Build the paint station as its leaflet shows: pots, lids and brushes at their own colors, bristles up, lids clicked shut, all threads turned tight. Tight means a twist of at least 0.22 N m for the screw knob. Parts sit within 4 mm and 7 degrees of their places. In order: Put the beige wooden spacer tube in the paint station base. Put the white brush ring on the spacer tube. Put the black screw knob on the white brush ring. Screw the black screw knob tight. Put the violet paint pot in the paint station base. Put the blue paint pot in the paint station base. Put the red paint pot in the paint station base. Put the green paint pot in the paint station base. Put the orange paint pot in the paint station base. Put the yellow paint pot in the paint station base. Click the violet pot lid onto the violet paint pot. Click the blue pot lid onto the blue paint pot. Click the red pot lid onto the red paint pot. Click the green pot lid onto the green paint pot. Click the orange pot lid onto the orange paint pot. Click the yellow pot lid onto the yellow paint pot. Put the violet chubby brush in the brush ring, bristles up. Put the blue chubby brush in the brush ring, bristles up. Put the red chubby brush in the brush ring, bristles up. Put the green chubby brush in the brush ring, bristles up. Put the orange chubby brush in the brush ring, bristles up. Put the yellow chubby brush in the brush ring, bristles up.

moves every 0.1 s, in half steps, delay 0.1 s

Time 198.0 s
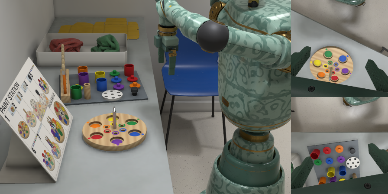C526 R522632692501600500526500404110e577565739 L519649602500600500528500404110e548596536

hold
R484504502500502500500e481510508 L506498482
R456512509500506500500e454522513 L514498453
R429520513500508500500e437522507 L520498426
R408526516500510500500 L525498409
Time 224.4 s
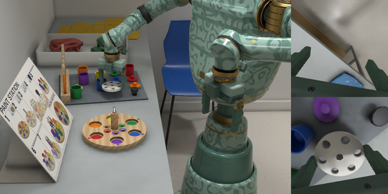C526 R466696667499600499594501466091e501633729 L553647502500600499554500416110e625591501

R507416438
R509438411e458524431
R511454397e456532412
R510466393500502500500e455528403
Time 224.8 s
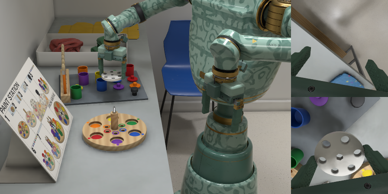C526 R467681653500600500594500466091e493630723 L553647502500600499554500416110e625591501

R510472390e456518399
R512474389e462510397
R512472389e468502395
R513472390e473498394
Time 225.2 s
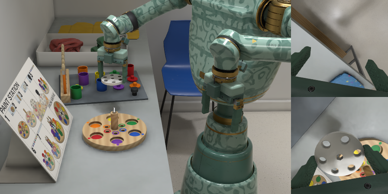C526 R469675630500600500594500465091e484634702 L553647502500600499554500416110e625591501

R511474392497502500500e480492394
R513476390e487488393
R511480392e497488393
R511496395e511498395
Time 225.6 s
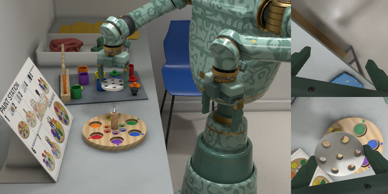C526 R471670607500600500593500464091e479633679 L553647502500600499554500416110e625591501

R510516403e524510405
R507542438e530526441
R503558478e530536479
R500542500e518528501
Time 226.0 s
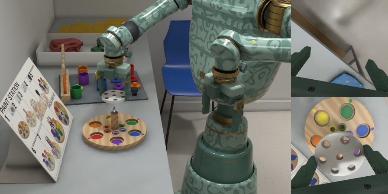C526 R473675590500600500593500464091e483634660 L553647502500600499554500416110e625591501

Re508514504
hold
hold
R500514500501502502500
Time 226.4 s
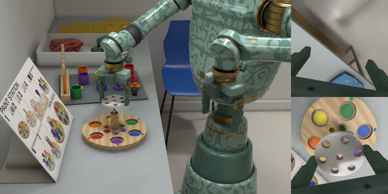C526 R473679590499600499593500464091e486637660 L553647502500600499554500416110e625591501

R498524501
R500524500
R501518502
R501518502
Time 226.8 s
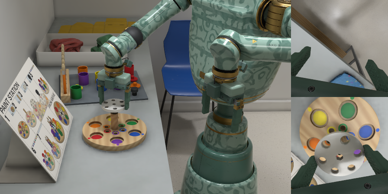C526 R473683590499600500593501463091e487639660 L553647502500600499554500416110e625591501

R500516503
R500516500
R500516500
R501516502
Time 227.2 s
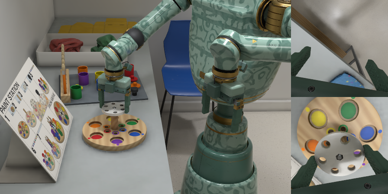C526 R473687590499600500593501463091e488641660 L553647502500600499554500416110e625591501

R501514502
R500510500
hold
hold
